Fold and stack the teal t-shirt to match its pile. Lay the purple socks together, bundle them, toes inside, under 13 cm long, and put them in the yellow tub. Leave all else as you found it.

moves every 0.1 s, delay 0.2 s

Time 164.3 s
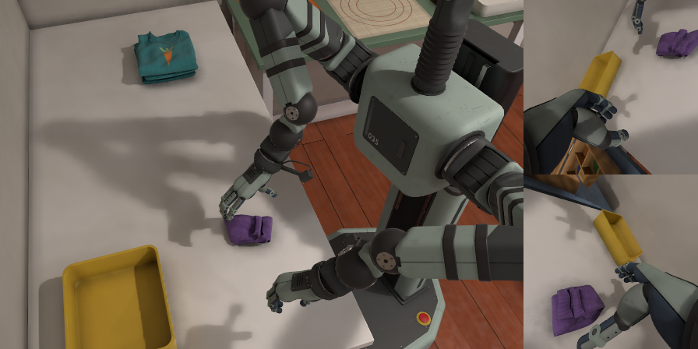C549 R499723415500600500418500442081t513478596i517601597m503601598r489601595e504624470 L520717354500600500599500487031t512482604i518439605m503439606r489439602e604634334

R499501502500482499500m500501500e482518533
R500501502500481500500
R500501502500481500500
R499501502500482500500
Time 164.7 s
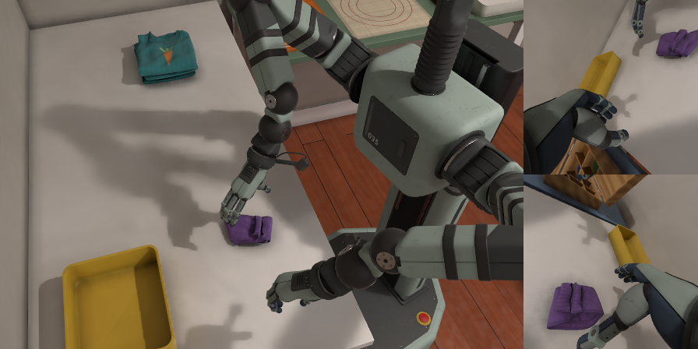C549 R498723416500600500440500420081t513478597i517601598m503601599r489601595e496631487 L519716355500600500599500487031t512482604i518439605m503439606r489439602e604634334

R499500501499482500500
R500501502500482500500
R500501502500482500500
R500501501500482500500
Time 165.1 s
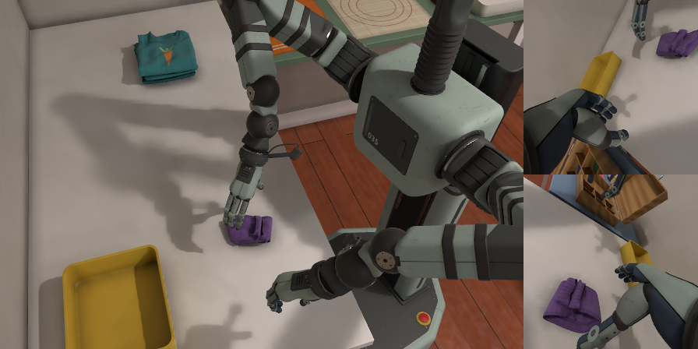C549 R498724416500600500461500408081t513478597i517601597m503601599r489601595e493636495 L519716355500600500599500487031t512482604i518439605m503439606r489439602e604634334

R500501501500482500500
R500502502500482500500
R500502502500482500500
R500501501500482500500
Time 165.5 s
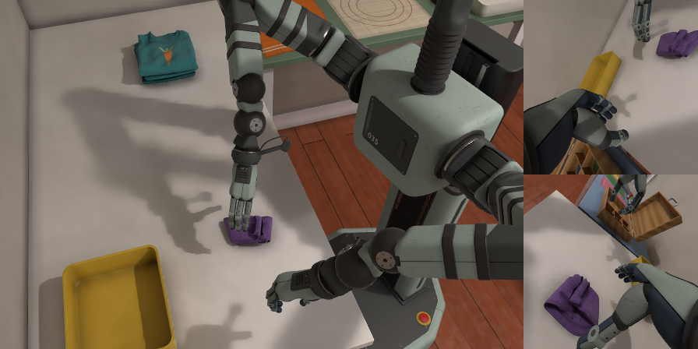C549 R497725416500600500490500400081t513478597i517601597m503601599r489601595e491641502 L519716355500600500599500487031t512482604i518439605m503439606r489439602e604634334

R500501501500483500500
R500503501500484500500e496508499
R500504501500485499500
R499504501500485499500
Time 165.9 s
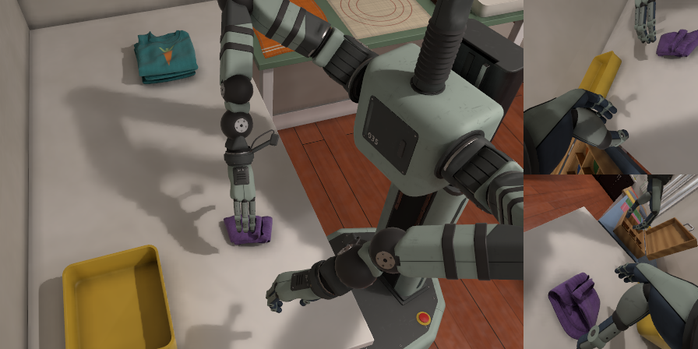C549 R497725417500600500514500401081t513478597i517601597m503601599r489601595e491642502 L519716355500600500599500487031t512482604i518439605m503439606r489439602e604634334

R500506501500485500500
R500507501500485500500
R500507501500485500500
R500508501500486500500
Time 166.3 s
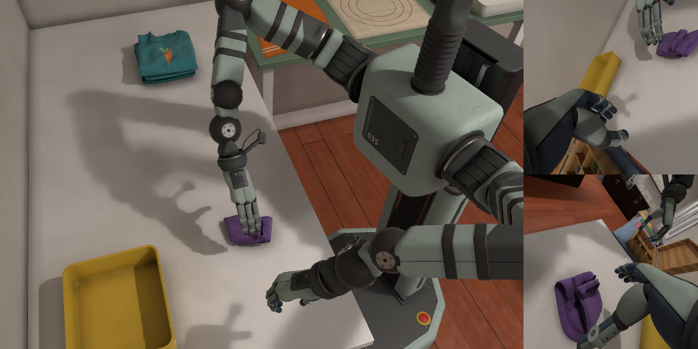C549 R496728417500600500536500407081t513478597i517601597m503601599r489601595e489645500 L519716355500600500599500487031t512482604i518439605m503439606r489439602e604634334

R501509501500489500500
R501510501500493500500
R501510501500496500500
R501510501500497501500
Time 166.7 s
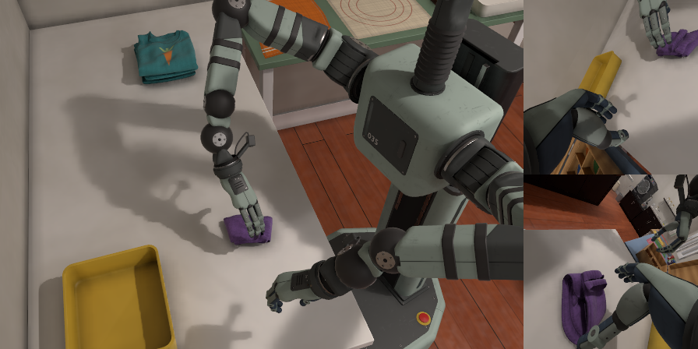C549 R496732417500600500556500417081t513478597i517601597m503601599r489601595e488646495 L519716355500600500599500487031t512482604i518439605m503439606r489439602e604634334

R501509500500497501500
R500507500
R500505501500499500500
R501503501
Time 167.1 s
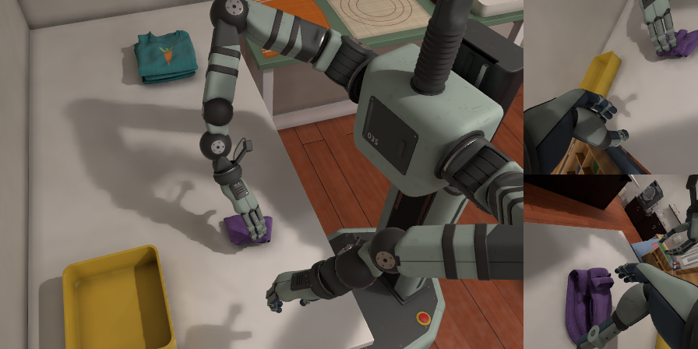C549 R496736417500600500560501420081t513478597i517601597m503601599r489601595e487648493 L519716355500600500599500487031t512482604i518439605m503439606r489439602e604634334

hold
R501500500
hold
hold
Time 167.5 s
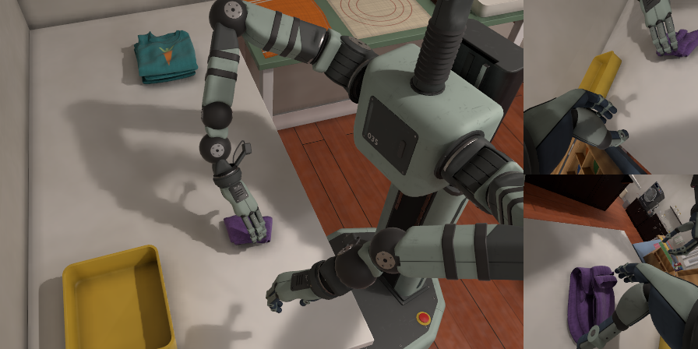C549 R496738417500600500560500420081t513478597i517601597m503601599r489601595e486648492 L519716355500600500599500487031t512482604i518439605m503439606r489439602e604634334

hold
R501501501
R501502501
R501505501
R501507501
R501510501
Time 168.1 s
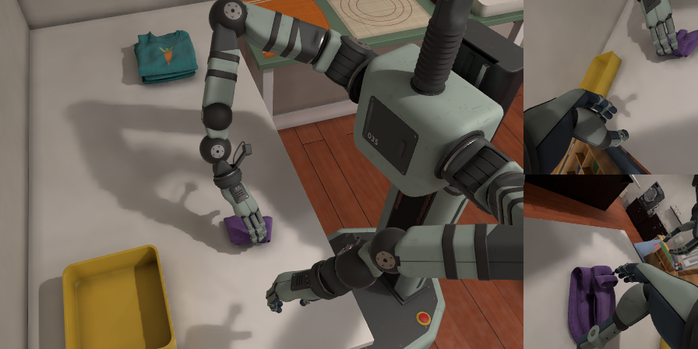C549 R496739417500600500560500420081t513478597i517601597m503601599r489601595e486649492 L519716355500600500599500487031t512482604i518439605m503439606r489439602e604634334

R500511501
R500512500
R501512500
R501510501t500501500
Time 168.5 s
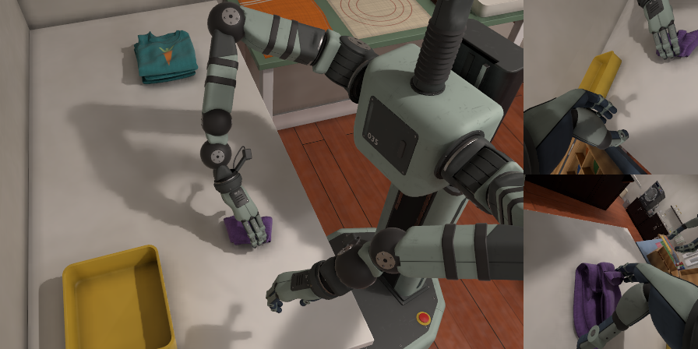C549 R496743417500600500560500420081t513478597i517601597m503601599r489601595e485651491 L519716355500600500599500487031t512482604i518439605m503439606r489439602e604634334

R501508501
R501506501
R500503501
hold
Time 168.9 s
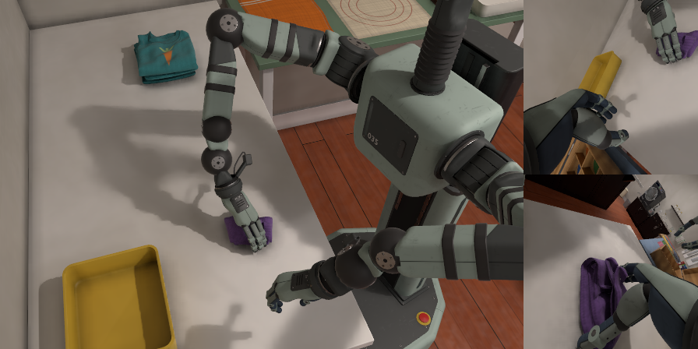C549 R496748417500600500560500420081t513478597i517601597m503601599r489601595e484654489 L519716355500600500599500487031t512482604i518439605m503439606r489439602e604634334

hold
Ri500498501m500499500
Rt500503502i500494503m500496502r500497502
Rt500504503i500494504m500495503r500495503
R501500501500499500500i500495503m500495503
R501500501t500503501i500495503m500494503r500496503
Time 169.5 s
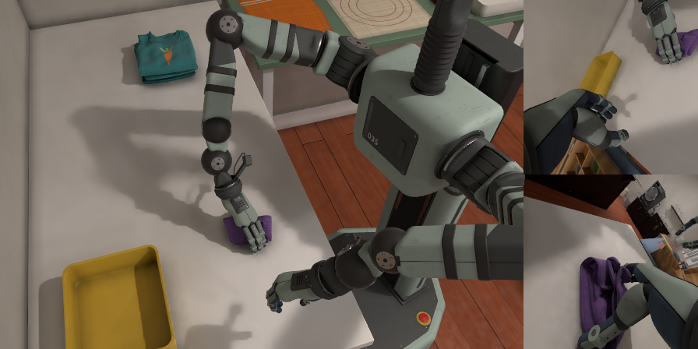C549 R496748417500600500560500420081t513480598i517597599m503600599r489600596e484654489 L519716355500600500599500487031t512482604i518439605m503439606r489439602e604634334

R501501501500500500500t500502501i500494503m500494503r500496503
Rt500502501i500494503m500494503r500496503
R500501502i500494503m500493503r500494503
Rt500503502m500493503r500494502
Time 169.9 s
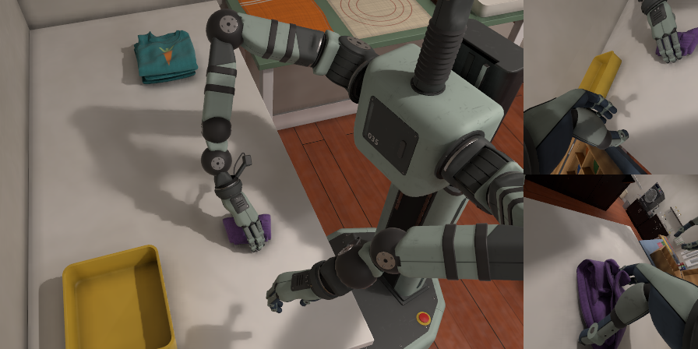C549 R497748416500600499561499421081t513484600i517592603m503597602r489594601e484654489 L520716355500600500599500487031t512482604i518439605m503439606r489439602e604634334

Rt500503502i500494502m500493503r500494501
Rt500505502m500492502r500495500
Rt500507503i500495501m500492502r500496500
Rm500492502r500496500
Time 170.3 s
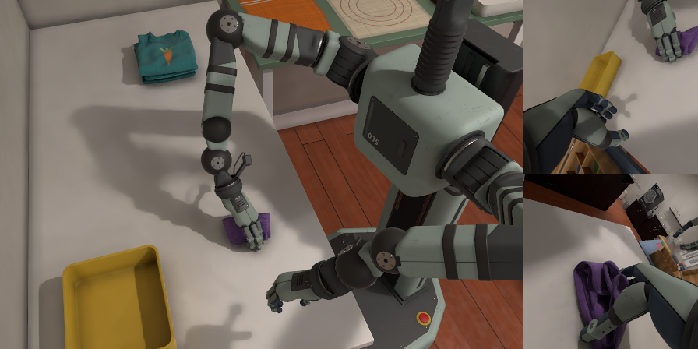C549 R497747416501600499561499421081t512487602i517586605m503595604r489586602e484654489 L520716355500600500599500487031t512482604i518439605m503439606r489439602e604634334

Rr500496500
Rt500504501r500496500
Ri501500499r500496500
Ri501500499m500494501r500496500
Rt500506501i501504499r500496500
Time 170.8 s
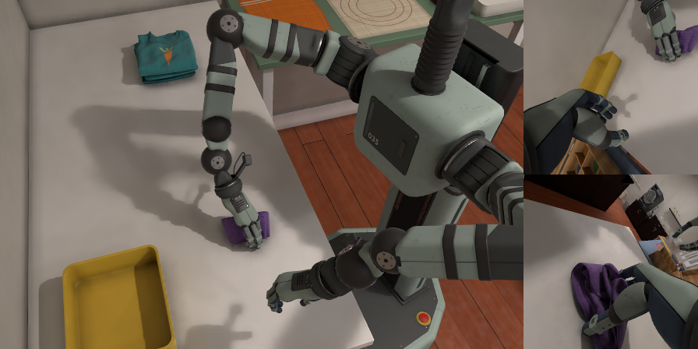C549 R497747416501600499561499421081t512492604i517582606m503592604r489580602e484654489 L520716355500600500599500487031t512482604i518439605m503439606r489439602e604634334

Rt500507501i500505499r500496500
Rm500495501r500495500
Rt500506500r500495500
Rm500501500r500495500
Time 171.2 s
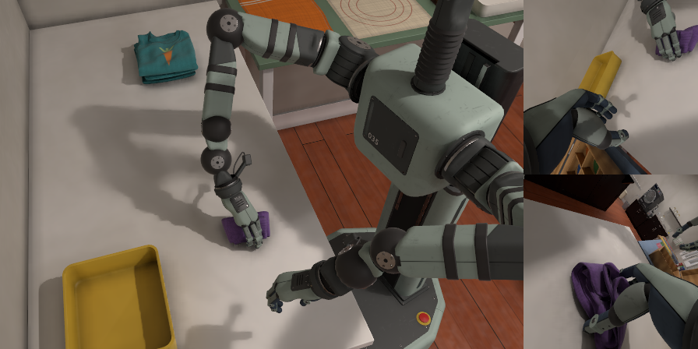C549 R496747416500600499561499421081t512495604i517585606m503591604r490575602e484654489 L520716355500600500599500487031t512482604i518439605m503439606r489439602e604634334

Rt500506500r500495500
Rt500508500r500495500
Rr500495500
Rt501507500r500495500
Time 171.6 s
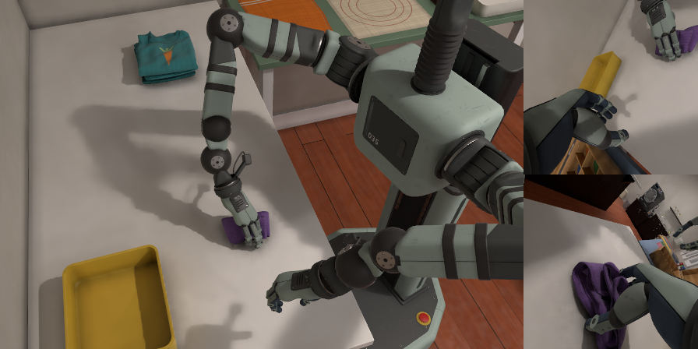C549 R496747417500600499561499421080t512497604i517586605m503593604r490569602e484654489 L519716355500600500599500487031t512482604i518439605m503439606r489439602e604634334

Rt501507501r500495500
Rt500507500r500495500
Rr500495500
Rr500495500
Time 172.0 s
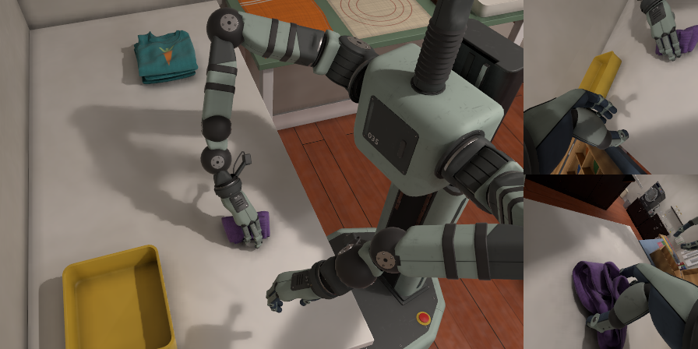C549 R496747417500600500561500421077t512500604i517586605m503593604r490563602e484654489 L519716355500600500599500487031t512482604i518439605m503439606r489439602e604634334

Rt500507501r500494500
Rr500494500
Rr500494500
Rr500494500
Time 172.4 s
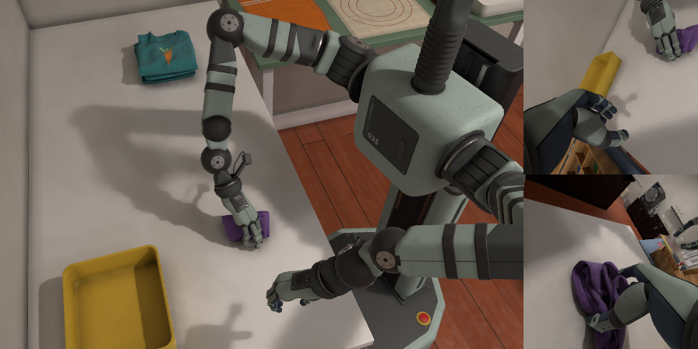C549 R496747417500600500561500420076t512501604i517586605m503593604r490555602e484654489 L520716355500600500599500487031t512482604i518439605m503439606r489439602e604634334

Rt501506500r500494500
Rr500494500
Rr500494499
Rt500507500r500494499
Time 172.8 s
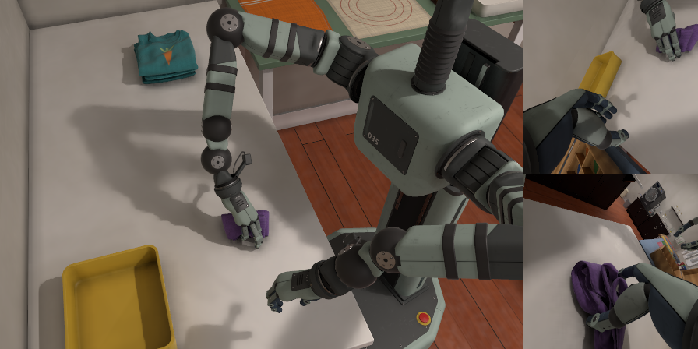C549 R496747417500600500561500421076t512501604i517586605m503593604r490549603e485654489 L520716355500600500599500487031t512482604i518439605m503439606r489439602e604634334

Rr500494500
Rr500495500
Rt500507501r500495500
Rt501507501
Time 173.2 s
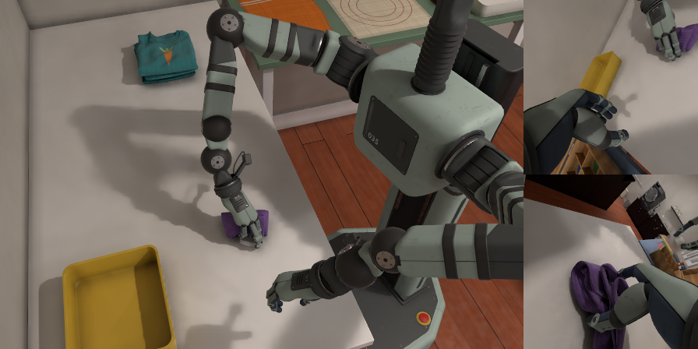C549 R496747417500600500561500421076t512502604i517586605m503593604r489542603e485654489 L520716355500600500599500487031t512482604i518439605m503439606r489439602e604634334

hold
hold
Rt500506500
hold
hold
Rt500507500
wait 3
Rt501508500
hold
R501503501
hold
R502502501t500508501
R502501501
hold
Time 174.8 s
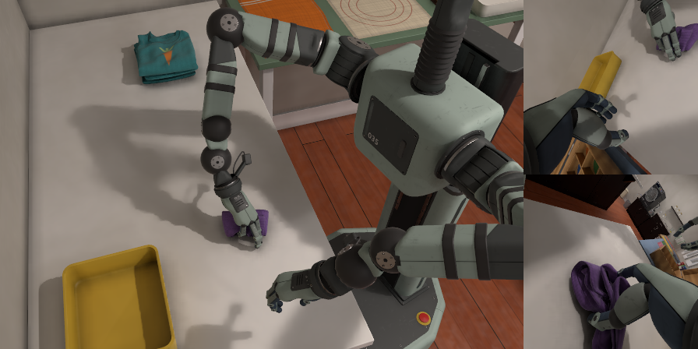C549 R496747417500600500561500421073t512504604i517586605m503593604r489538602e485654489 L519716355500600500599500487031t512482604i518439605m503439606r489439602e604634334

R501501500t501505500
hold
Rt501505500
hold
Rt500505500
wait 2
Rt500505500
hold
Rt500501500m500499500r499505501
Rt501510500i500496501m500496501r498533503
R501501501t501518498i500491502m500494501r500545499
Rt502524497i500489502m500493501
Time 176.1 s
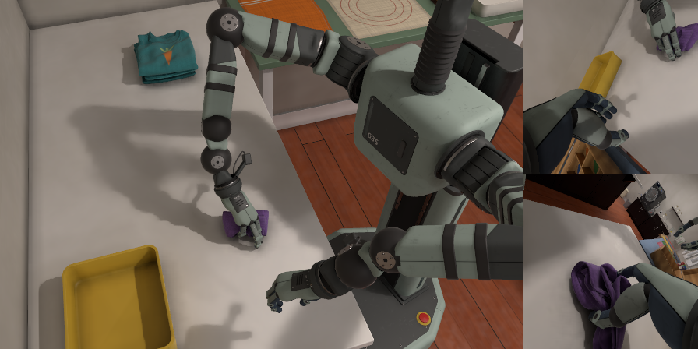C549 R496747417500600500561500421068t512507604i517585606m503591604r488548605e485653489 L519716355500600500599500487031t512482604i518439605m503439606r489439602e604634334

Rt501519496i500490501m500492501r502517497
Rt501513497i500491499m500491501r501500499
Rt501508497i500493498m500492500r501495500
R500502502i500492498m500494500r500495500
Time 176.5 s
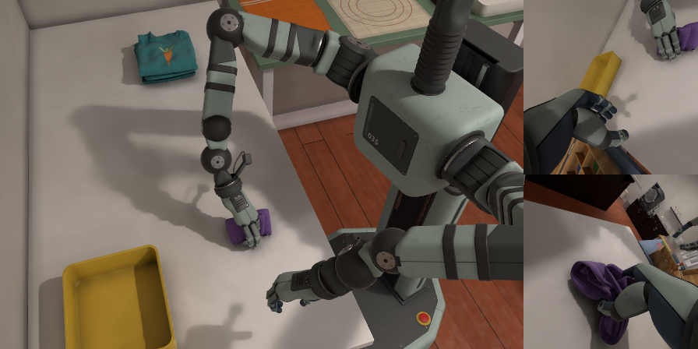C549 R496747416500600499561499421036t514530601i517573608m503583605r489582602e485654489 L520716355500600500599500487031t512482604i518439605m503439606r489439602e604634334

Rt500505498i500491498m500494499r500494500
Rt500506499i500491498m500494499r500494500
Rt500507499i500491498m500494499r500493500
Rt500506499i500492499m500494500r500494500
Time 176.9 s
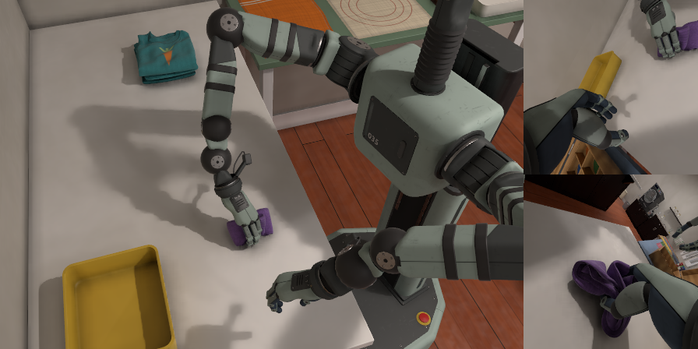C549 R496747416500600499561499421022t514537599i517567606m503574605r490574602e485654489 L519716355500600500599500487031t512482604i518439605m503439606r489439602e604634334

Rt500506499i500493499m500495500r500494500
Rt500505499i500493499m500495500r500495500
Rt501505499i500493499r500496500
Rt501506498i500492499m500496500r500497500
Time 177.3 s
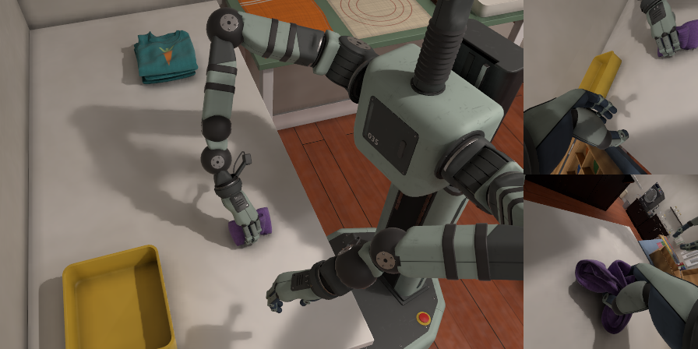C549 R496747417500600500561500421010t514542599i517561604m503568605r490567602e485654489 L520716355500600500599500487031t512482604i518439605m503439606r489439602e604634334

Rm500496500r500497500
Rt501507497i500491498r500497500
Rm500497499
Rt501507497r500498500
hold
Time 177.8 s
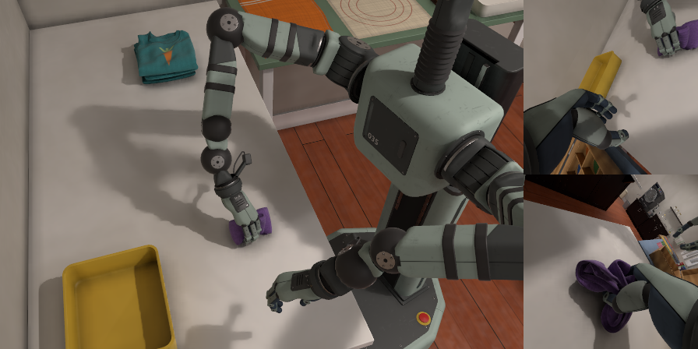C549 R496747417500600500561500421006t514543600i517561605m503563604r490561602e485654489 L519716355500600500599500487031t512482604i518439605m503439606r489439602e604634334

Ri500490498
R500499502
R501496502
R501489500t501508497
R501482500m500498500r500499500e502494505
R500477500
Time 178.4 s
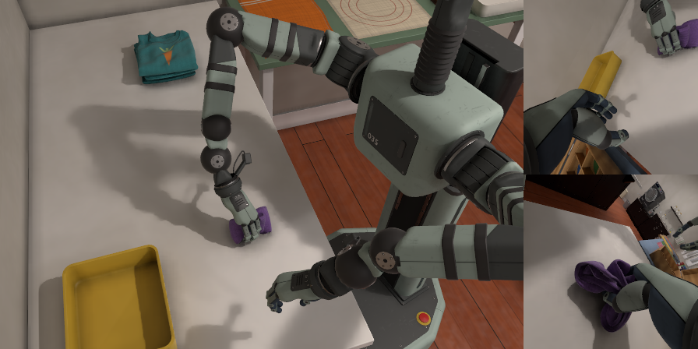C549 R496746417500600500561500421006t514543600i517561605m503563604r490561602e485653490 L519717355500600500599500487031t512482604i518439605m503439606r489439602e604634334

R499474499t501509496i500490498r500498500
R499474498500501500500m500497500
R499475498500502500500i500489498
R497476497500503500500
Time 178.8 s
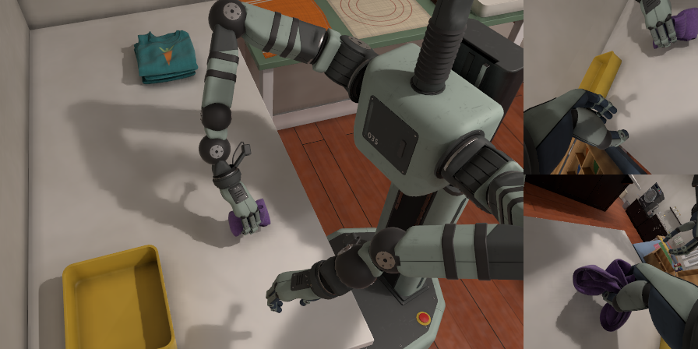C549 R496737417500600500561500421006t514543600i518561605m503563604r490560602e486649492 L519716355500600500599500487031t512482604i518439605m503439606r489439602e604634334

R495478496500506500500t501509495m500497499r500499500
R493480494500507500500t501510495
R491482492500507500500
R491484492500506500500
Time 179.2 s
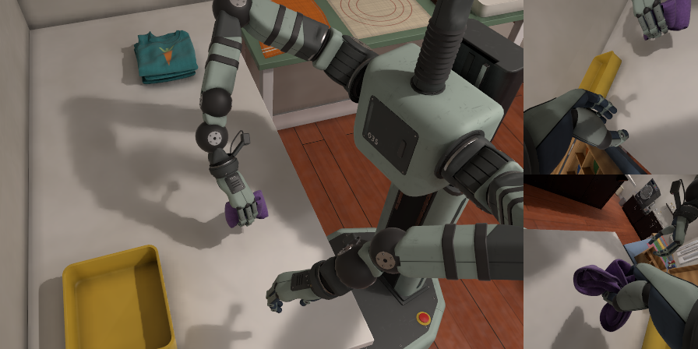C549 R494727415500600500556500417005t514543601i518561605m503562605r490560603e489643495 L519716355500600500599500487031t512482604i518439605m503439606r489439602e604634334

R492488493500505500500
R494492495500504500500
R496495497500503500500
R499497499
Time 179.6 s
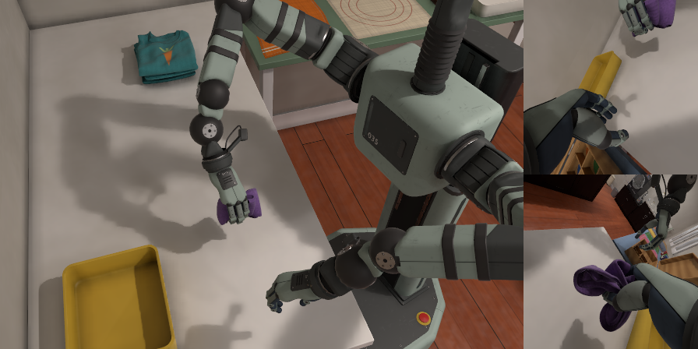C549 R490720411500600500548500412005t514543601i518561605m503562605r490559603e490641494 L519716355500600500599500487031t512482604i518439605m503439606r489439602e604634334

hold
hold
hold
hold
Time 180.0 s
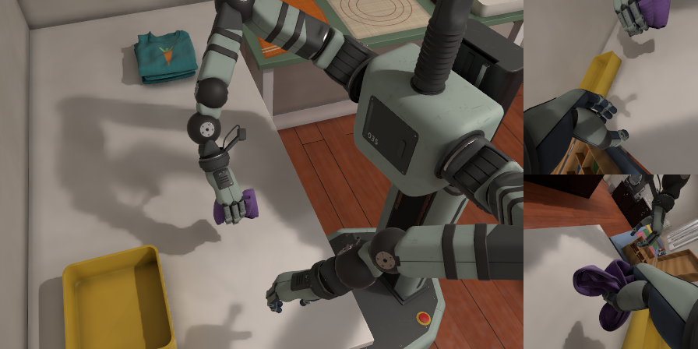C549 R489719410500600500546500411005t514543601i518561605m503562605r490559603e490640494 L519716355500600500599500487031t512482604i518439605m503439606r489439602e604634334

B501499501
B503499501
B504499502
B505498502
B506497502
B507497503
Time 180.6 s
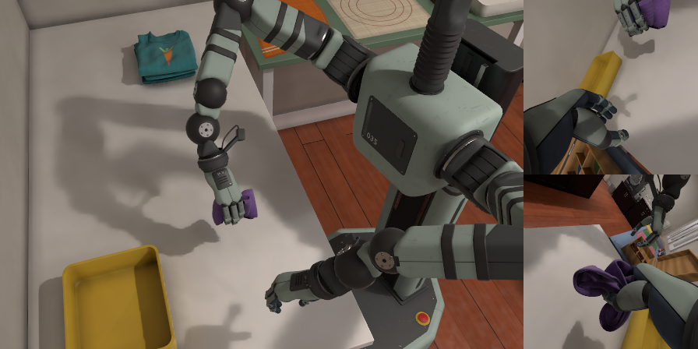C549 R488719410500600500546500411005t514543601i518561605m503562605r490559603e489641493 L519716354500600500599500487031t512482604i518439605m503439606r489439602e603634334

R500499501 B508497503
B509497503
B509497504
B509496504
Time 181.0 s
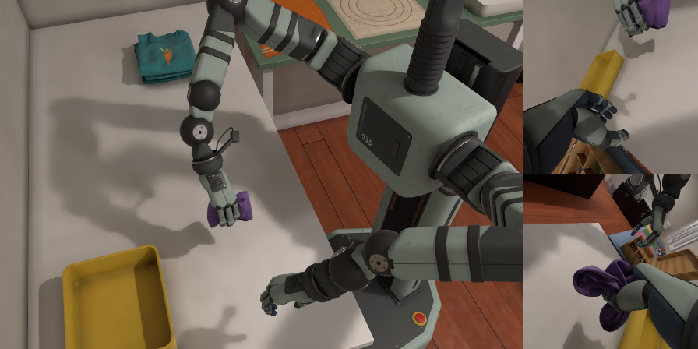C549 R485719408500600500547500412005t514543601i518561605m503562605r490559603e484641491 L516716353500600500599500488031t512482604i518439605m503439606r489439602e600634333

B509496504
B510496504
B510496504
B509496504
